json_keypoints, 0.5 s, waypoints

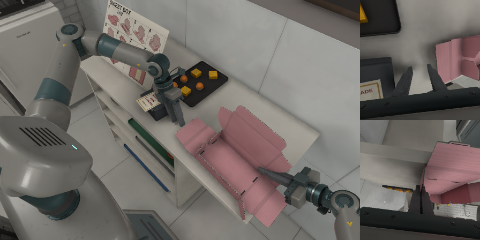R 582 -218 47, 1 88 -48, -100 1 0, 2. L 518 158 31, 0 -40 -92, -1 -92 40, 44. Camera 128 -266 819, 41 43 -80, 72 -69 0
{"right": {"points": [581.0, -323.5, 104.9, 593.2, -218.3, 47.4, 570.8, -218.0, 47.5]}, "left": {"points": [517.9, 205.5, 140.7, 517.1, 128.6, 43.2, 517.9, 187.6, 17.8]}}

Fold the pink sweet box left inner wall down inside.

{"right": {"points": [581.7, -325.2, 104.3, 592.3, -219.3, 48.1, 572.3, -219.1, 48.2]}, "left": {"points": [518.6, 175.2, 139.8, 517.3, 91.0, 48.5, 517.9, 147.9, 18.7]}}
